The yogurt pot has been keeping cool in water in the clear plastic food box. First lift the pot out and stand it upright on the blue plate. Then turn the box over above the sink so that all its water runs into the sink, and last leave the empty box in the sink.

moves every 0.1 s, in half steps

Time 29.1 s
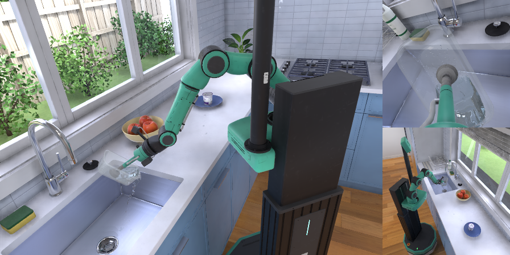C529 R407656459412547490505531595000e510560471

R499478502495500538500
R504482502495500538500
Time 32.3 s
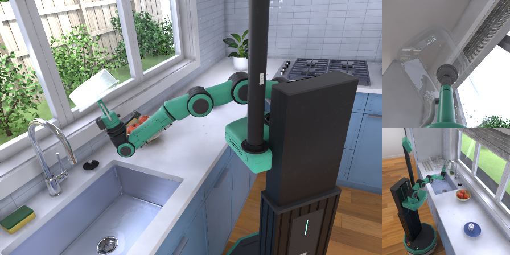C529 R409562459474404497456509589000e499593469

Re516546504
Re516546504
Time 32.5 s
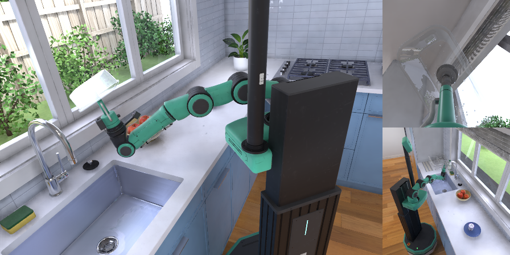C529 R409562459474404497456509589000e499593469

Re516546504
Re516546504
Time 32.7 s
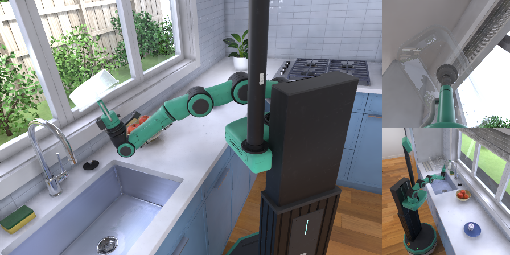C529 R409562459474404497456509589000e499593469

R506496501
R509494500
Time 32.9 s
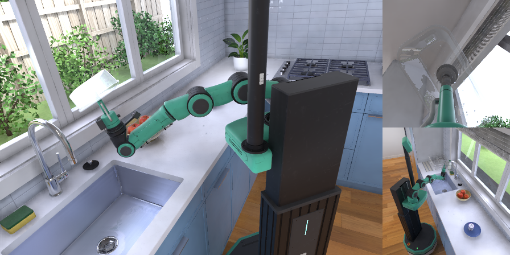C529 R409562459474404497456509589000e499593469

R512492500
R512492500
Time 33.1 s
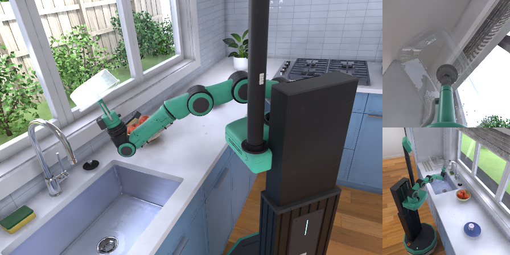C529 R410562459474404497456509589000e499591469

Re516540504
hold
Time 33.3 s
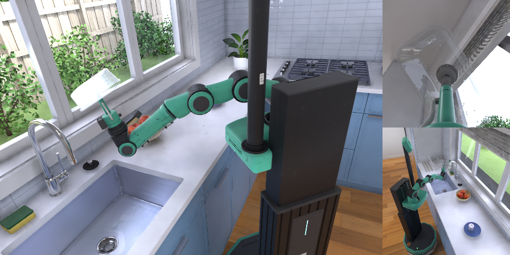C529 R410562459474404497456509589000e499590469

hold
R504506502500500500500
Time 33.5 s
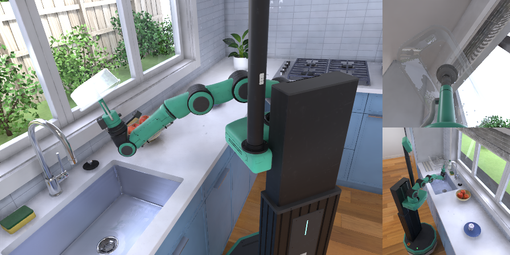C529 R410562459474404497456509589000e499591469

R504518502501500498500
R502538501501500494500
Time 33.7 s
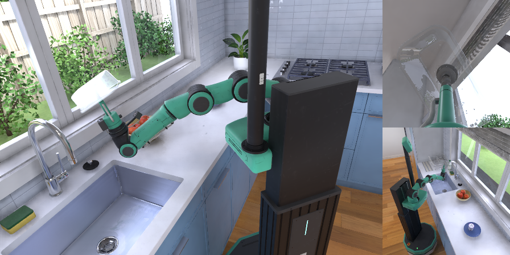C529 R410563459473404497456510589000e499591469

R499556502502500488500
R499574502501500482500
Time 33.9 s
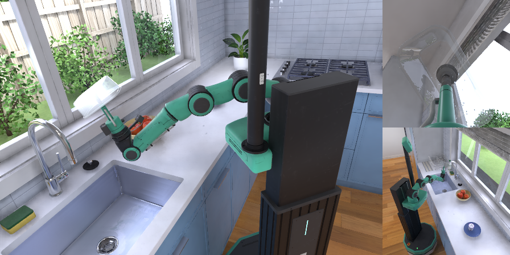C529 R409571459467406496457511589000e500592470

R499588502503500479500
R497596501503500474500
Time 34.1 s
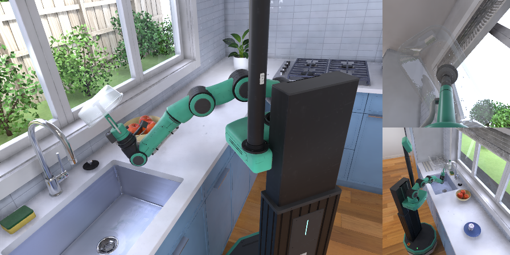C529 R409580459459409495458514590000e500593470

R497596501504500472500
R498594499503500470500
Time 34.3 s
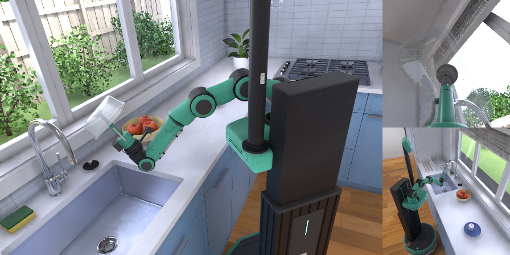C529 R409591459449414494460518590000e501594470

R502590501504500468500
R505584503505500466500
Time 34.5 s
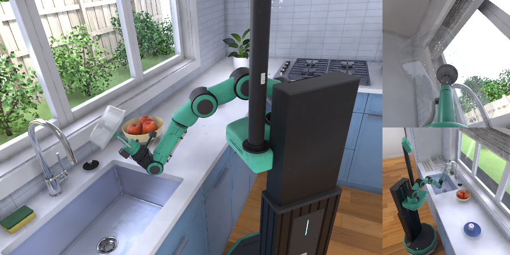C529 R409602459438422493462522590000e502594470

R509578505505500466500
R511574504505500466500
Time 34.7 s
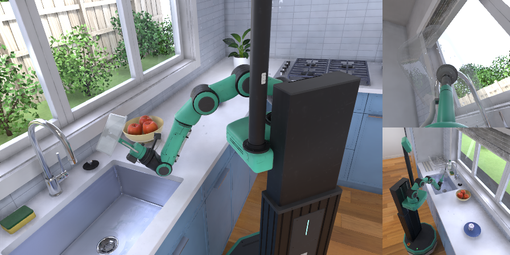C529 R410608459430429492465524590000e503591470

R514572503503500465500
R515570501503500465500
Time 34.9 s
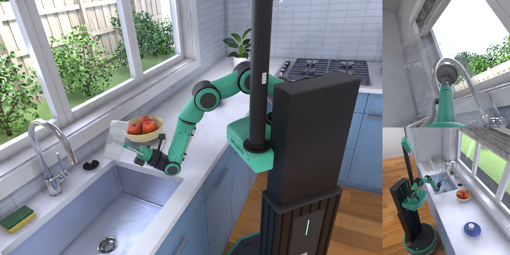C529 R412617460421439491468527591000e504588470

R512572502505500466500
R508574502505500466500
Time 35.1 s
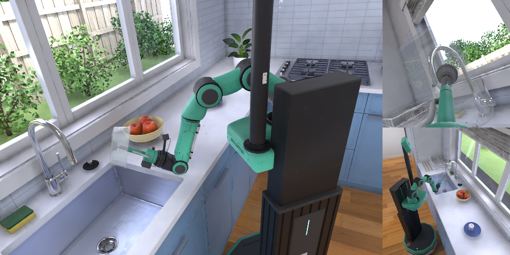C529 R414626460412454490473531591000e505585470

R503576504505500466500
R497572501503500465500
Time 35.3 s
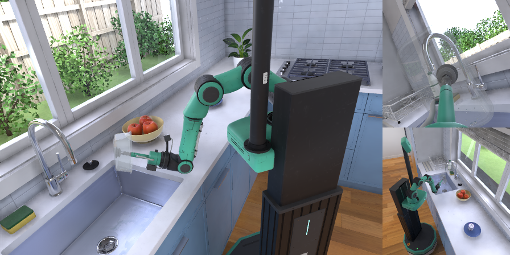C529 R415634460407466489477532592000e506583470

R491568500503500465500
R484556500506500464500
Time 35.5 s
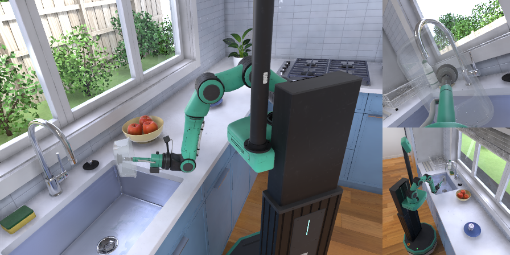C529 R415642460403479489482534592000e506581470

R479548500506500464500
R478536499504500463500
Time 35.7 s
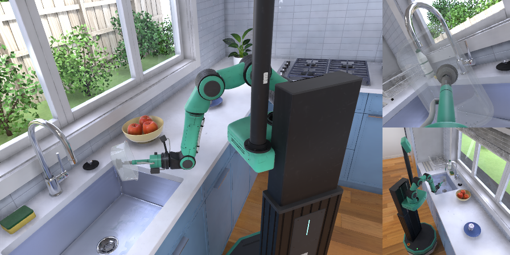C529 R413647460401493488487534593000e507578471

R476526498504500463500
R478520499504500463500
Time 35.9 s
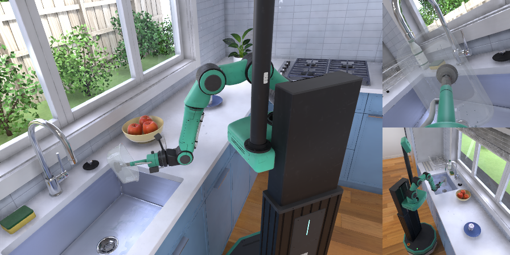C529 R410650460401507488491534594000e508573471

R482518499506500464500
R488524500506500464500
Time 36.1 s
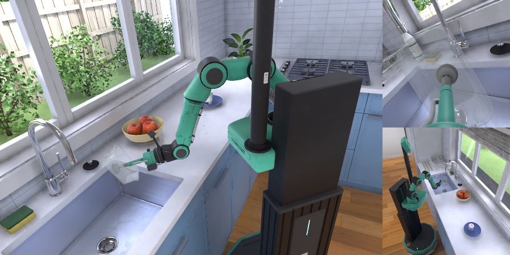C529 R409652459403521489496533594000e509567471

R496534500504500463500
R504546497504500463500
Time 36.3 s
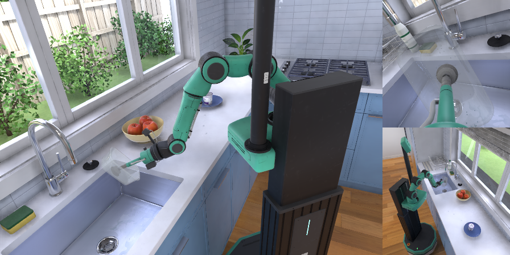C529 R408655459407534489501532595000e510564471

R513560498504500463500
R522572498506500464500
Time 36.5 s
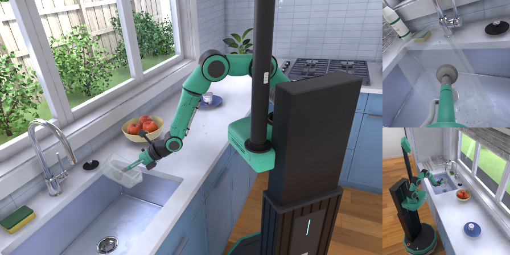C529 R410662459413548490505530595000e510562471

R526578498506498464500
R529580497503498465500
